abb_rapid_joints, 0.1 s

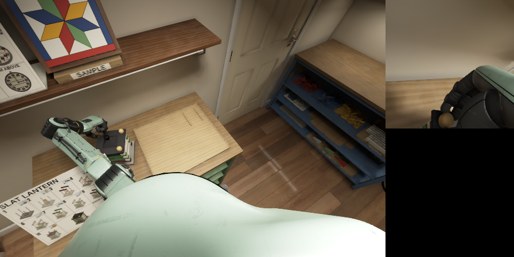R joints -36 40 61 -35 -88 70, 702 307 187, 0 0 -100, 79 -61 0, 22, tips 19 35 149, 31 77 150, 8 77 150, -13 52 67. Torso joints 818. Base. Camera 97 -23 936, 52 -18 -83, -33 -95 0
MoveAbsJ [-35.6,39.6,60.6,-35.2,-88.4,70.3], vmax, fine, tool0;
g_MoveTo 22.2;
Set_thumb [18.7,35.3,148.8];
Set_index [31.5,76.6,150.0];
Set_middle [8.0,76.6,150.0];
Set_ring [-13.4,51.6,67.2];
Set_torso [818.2];
Set_base [0.0,0.0,0.0];

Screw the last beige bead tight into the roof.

MoveAbsJ [-33.4,34.1,70.4,-29.1,-81.4,52.1], vmax, fine, tool0;
g_MoveTo 25.2;
Set_thumb [18.8,33.8,148.3];
Set_index [31.4,77.8,150.0];
Set_middle [8.0,78.1,150.0];
Set_ring [-13.3,50.6,70.7];
